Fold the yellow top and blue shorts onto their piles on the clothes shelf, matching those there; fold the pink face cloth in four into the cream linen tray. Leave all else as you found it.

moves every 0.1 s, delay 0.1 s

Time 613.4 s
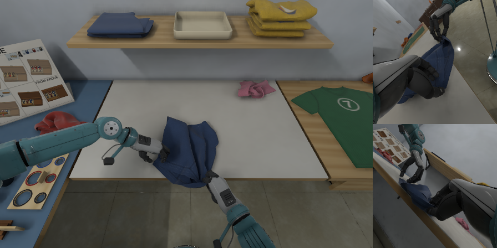C550 R517644309470571564470429564000t515533623i522547625m505546624e570608201 L472646329507600501401507491031t515476624i521431625m504431625e397576282 E500550

hold
L500501500
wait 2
L500501500
L500502500
L501503500
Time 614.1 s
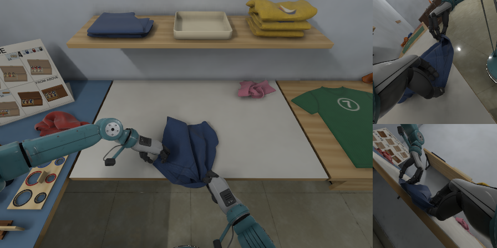C550 R517644309470571564470429564000t515533623i522547625m505546624e570608201 L472648329507600501401507491031t515476624i521431625m504431625e398577282 E500550

L501504500
L500504500
L500505500t500499500
hold
L500504500t500498500i500502500m500501500
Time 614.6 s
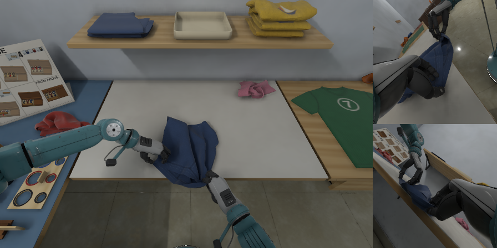C550 R517645309470571564470429564000t515533623i522547625m505546624e570608202 L472648330507600501401507491031t516476624i521431625m504431625e399577282 E500550

Lt500494499i500504499m500502499
Lt500492499i500505499m500503499
L500503499t500493499
R500500500 Lt500496500
Lt500499500
L500503499t500501501i500500501m500500501
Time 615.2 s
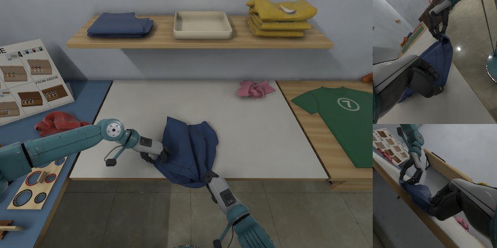C550 R517644309470571564470429564000t515533623i522547625m505546624e570608201 L472649329507600501401507491021t516471623i521436624m504434624e399577282 E500550

hold
hold
Lm500502500
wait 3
Lt500497499i500503499m500502499
L500504500t500490498i500507498m500504499
Lt501483495i499511496m501506498
Lt501484495i499510497
Lt501489496i500508498m500504499
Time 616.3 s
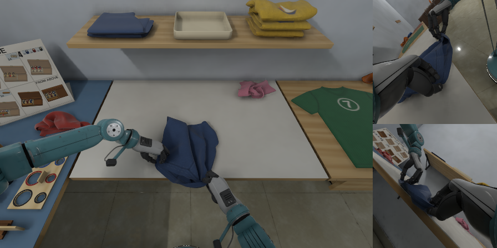C550 R517644309470571564470429564000t515533623i522547625m505546624e570608201 L472649330507600501401507491012t516466623i521440624m504438624e399578282 E500550

L500502499
L500503499m500505499
L500504499t500491498i499507498
Lt500491497m500505499
L500504499t500490497i499507498m500506499
Lt500489496i500508497
Lm501506498
hold
Lt500488495
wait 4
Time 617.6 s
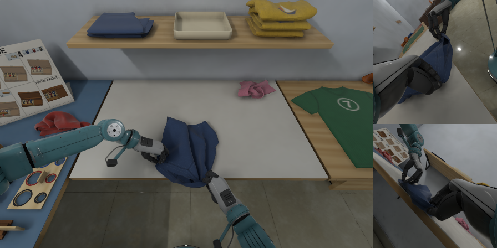C550 R517644309470571564470429564000t515533623i522547625m505546624e570608201 L473649330508600501401508491002t517460622i521445623m504442624e399578282 E500550

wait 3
L499503499
hold
hold
L499496499
L498492498
L497487498
L496483498i499508497
L494481495499499500500m500503499
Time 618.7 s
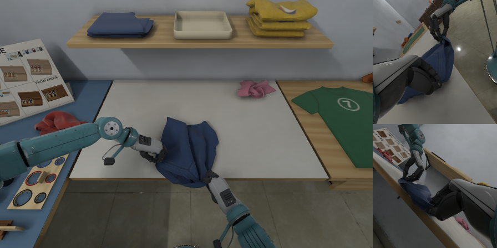C550 R517644309470571564470429564000t515533623i522547625m505546624e570608201 L472646329507600501401507491000t517460622i521446623m505444623e397576281 E500550

L491483492499498501500
L491487491499498501500t500487495
L492491492500498500500m500503499
L495495495
Li500509497
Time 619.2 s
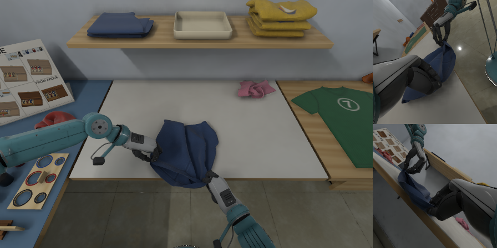C550 R517644309470571564470429564000t515533623i522547625m505546624e570608201 L468638325507600501401507488000t517460622i520445624m504445624e391572279 E500550

hold
Lm500504499
Lt500486495
hold
L499500499i499509497
L497500497500499500500t500485494m500504498
L495500494i499510496m500505498
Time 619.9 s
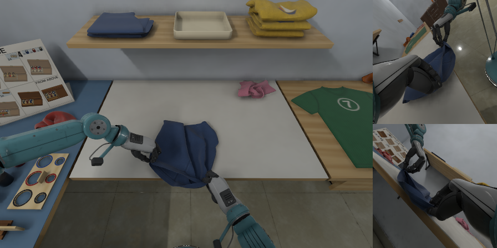C550 R517644309470571564470429564000t515533623i522547625m505546624e570608201 L468638325507600501401507488000t517460623i521446624m504445624e390572278 E500550

L493501491500498500500
L492502490500497500500
L492503489500497501500
L492504488499497501500
L493504488500497500500i500510496
